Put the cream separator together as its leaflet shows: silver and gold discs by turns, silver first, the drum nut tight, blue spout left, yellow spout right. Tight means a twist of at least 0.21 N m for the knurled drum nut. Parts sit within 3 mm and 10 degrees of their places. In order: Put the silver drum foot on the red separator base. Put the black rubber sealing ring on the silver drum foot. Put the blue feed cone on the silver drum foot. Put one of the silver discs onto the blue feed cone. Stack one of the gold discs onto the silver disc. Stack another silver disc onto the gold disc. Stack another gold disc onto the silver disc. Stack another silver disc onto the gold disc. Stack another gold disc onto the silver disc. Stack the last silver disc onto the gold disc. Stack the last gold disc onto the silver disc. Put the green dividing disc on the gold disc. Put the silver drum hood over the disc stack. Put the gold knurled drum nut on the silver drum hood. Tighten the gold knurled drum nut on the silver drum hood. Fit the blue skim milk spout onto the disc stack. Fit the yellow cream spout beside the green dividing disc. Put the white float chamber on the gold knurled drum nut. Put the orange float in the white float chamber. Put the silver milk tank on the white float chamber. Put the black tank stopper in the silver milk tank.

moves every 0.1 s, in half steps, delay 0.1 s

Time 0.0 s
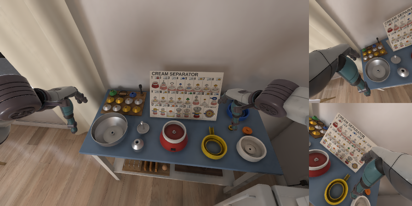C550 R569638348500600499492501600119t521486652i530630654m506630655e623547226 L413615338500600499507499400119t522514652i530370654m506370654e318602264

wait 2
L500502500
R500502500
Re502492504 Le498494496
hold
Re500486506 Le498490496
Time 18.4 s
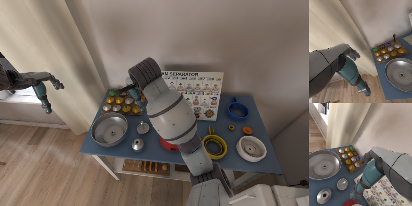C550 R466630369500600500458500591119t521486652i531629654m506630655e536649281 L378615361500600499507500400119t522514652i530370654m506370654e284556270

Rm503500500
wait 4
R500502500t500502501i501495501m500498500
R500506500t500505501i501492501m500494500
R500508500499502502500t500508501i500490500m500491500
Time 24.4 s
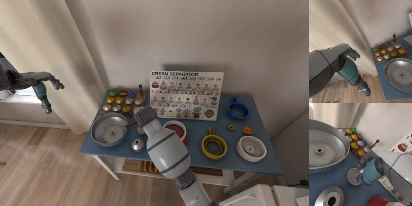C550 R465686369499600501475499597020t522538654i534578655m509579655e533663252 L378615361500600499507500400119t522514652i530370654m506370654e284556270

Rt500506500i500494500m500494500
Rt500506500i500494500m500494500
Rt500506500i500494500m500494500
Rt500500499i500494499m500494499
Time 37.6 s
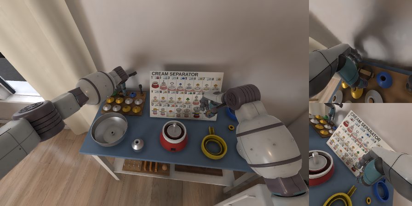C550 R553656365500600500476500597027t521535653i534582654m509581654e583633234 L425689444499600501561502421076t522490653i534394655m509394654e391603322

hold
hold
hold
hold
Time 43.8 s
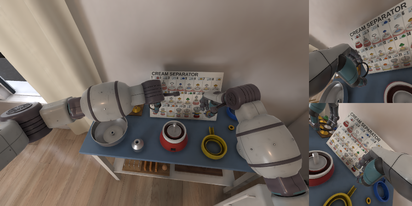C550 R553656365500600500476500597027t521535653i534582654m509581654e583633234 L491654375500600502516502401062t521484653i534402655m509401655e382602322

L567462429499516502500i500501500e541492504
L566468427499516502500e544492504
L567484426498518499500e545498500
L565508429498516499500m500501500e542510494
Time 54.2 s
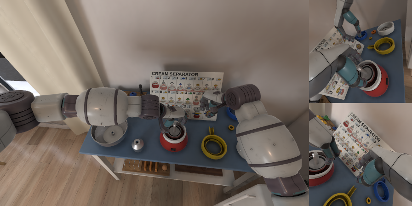C550 R553656365500600500476500597027t521535653i534582654m509581654e583633234 L512666351501600501415502448069t521486653i533397655m510398654e375590326

hold
hold
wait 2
Lt500503501i499496501m499505498
Lt500512501i495489501m498522487
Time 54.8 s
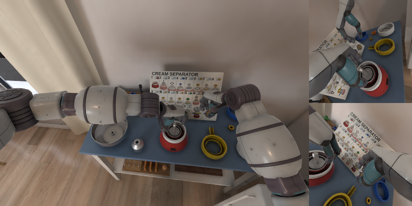C550 R553656365500600500476500597027t521535653i534582654m509581654e583633234 L512665351501600501415502448070t521487653i533396655m509399654e375590326

Lt501520500i492480500m498539467
Lt501521499i492483499m500539453
Lt500515498i493489498m500522456
Li497494498m501508479
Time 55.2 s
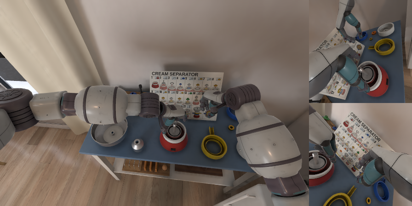C550 R553656365500600500476500597027t521535653i534582654m509581654e583633234 L512665351501600501415502448082t521511653i523374654m508444604e375590326

Lt500503499i498496498m501503491
Li499497499m501500495
hold
Lm500499498
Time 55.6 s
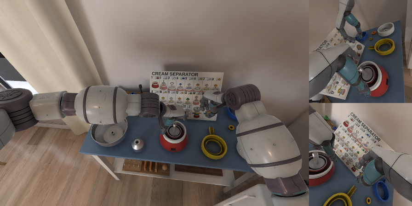C550 R553656365500600500476500597027t521535653i534582654m509581654e583633234 L512665351501600501415502448085t522514652i522372653m509446593e375590326

hold
hold
L486504498500496500500t500493502i500502501
L466510497498490499500t500490502i500505502
L440518498498480496500t500488501i500508502
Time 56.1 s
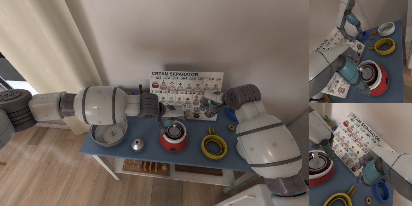C550 R554656365500600500476500597027t521535653i534582654m509581654e583633234 L508666350501600501417502445079t522508653i522373654m509445593e372591325

L422522504498472496500t500489500i500510501e429532478
L412528519498468496500t500490500i500509500e424532474
L410528536498466496500t500490500i500507499e427530471
L414530550498466496500t500491499i500507499e436528470
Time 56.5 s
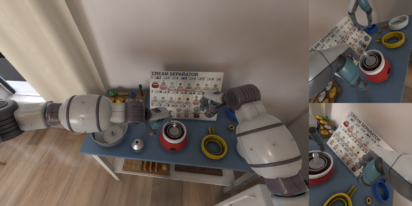C550 R553656365500600500475500597027t521535653i534582654m509581654e583633234 L493670353505600500429503429060t522496654i522386655m509445593e360597321

L422526562500466497500t500491495i500508500e449522474
L430524571500468497500t501490487i500509495e463518478
L436522577498470496500t502490483i501510489e472514484
L439524582498470496500t501495489i502509485e481514486
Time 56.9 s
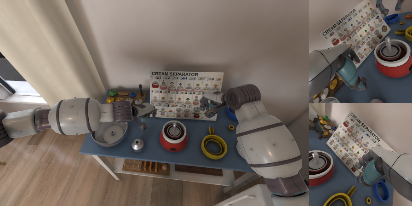C550 R553656365500600500476500597027t521535653i534582654m509581654e583633234 L475677368508600500451504413037t523480641i522400649m509445593e347602314

L442522585500470497500t501497494i501504492e489512491
L446520586500470497500i501502495e497512492
L449518586500470497500i501502496e504512495
L454516590500468497500e511510499
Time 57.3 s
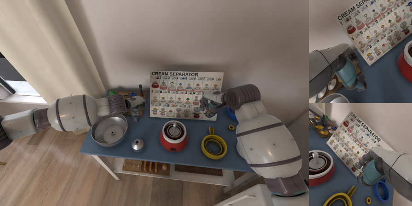C550 R553656365500600500476500597027t521535653i534582654m509581654e583633234 L463681387511599501472504404031t524477635i524406638m509445593e346605312

L457516592501468496500e521510503
L461516596501468496500e529510507
L466514597500470497500e539508510
L470514596500470497500e549506514
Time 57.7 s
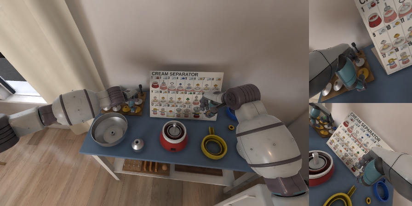C550 R553656365500600500476500597027t521535653i534582654m509581654e583633234 L455684405513599502493503400031t524477635i524407637m509445593e350606313

L476510598503468497500e558502516
L477510599503468497500e568500517
L477514597500470497500e578500517
L480510594501472498500e583496517
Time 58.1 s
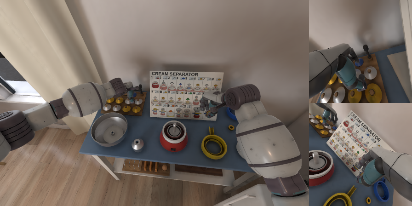C550 R553656365500600500476500597027t521535653i534582654m509581654e583633234 L447687428515599504518501402031t524477635i524407637m509445593e366606318

L483514583501474498500e588494515
L488520556503482500500e570498508
L495520530503490500500
L499514510
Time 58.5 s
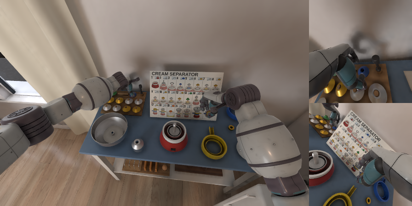C550 R553656366500600500476500597027t521535653i534582654m509581654e583633234 L444692441516599506532500405031t524477635i524407637m509445593e381606320

hold
hold
L502500501
hold
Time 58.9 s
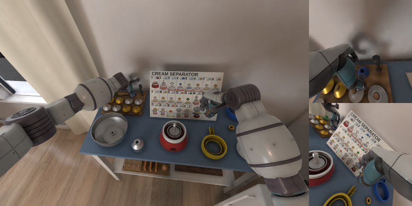C550 R553656365500600500475500597027t521535653i534582654m509581654e583633234 L444692442516599506532501405031t524477635i524407637m509445593e382606320

hold
hold
hold
L500516500
L501532498
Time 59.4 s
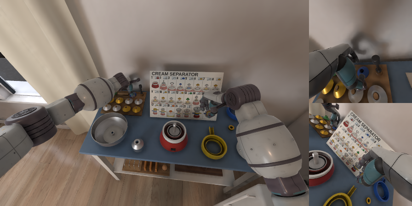C550 R553656365500600500476500597027t521535653i534582654m509581654e583633234 L444692442516599507532501405031t524477635i524407637m509445593e383607320

L501540498
L500534500
L501522498
hold
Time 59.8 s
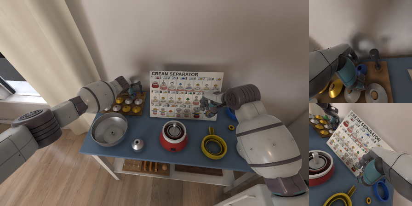C550 R553656365500600500476500597027t521535653i534582654m509581654e583633234 L444700442516599506532501405031t524477635i524407637m509445593e387609319

hold
hold
hold
hold
hold
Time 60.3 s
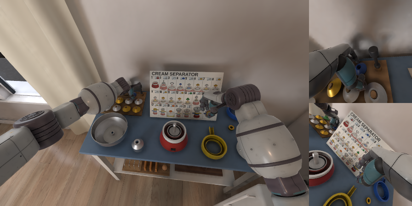C550 R553656365500600500476500597027t521535653i534582654m509581654e583633234 L444701441516599507532501405031t524477635i524407637m509445593e387609319

L497500500
L497504500
L498506499
L500506500
L500506500
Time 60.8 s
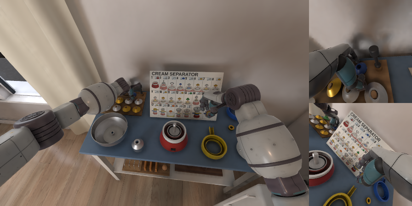C550 R553656365500600500476500597027t521535653i534582654m509581654e583633234 L444701441516599507532501405030t524477635i524407637m509445593e388610319

L500508500
L500500500t499501500
hold
hold
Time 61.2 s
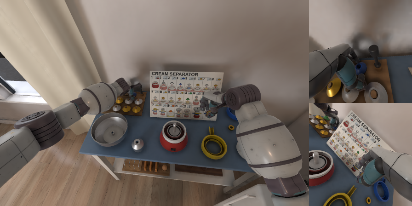C550 R553656365500600500476500597027t521535653i534582654m509581654e583633234 L444701441516599506532501405031t524477635i524407637m509445593e388610319

hold
hold
hold
L500504500t501497499i500503499
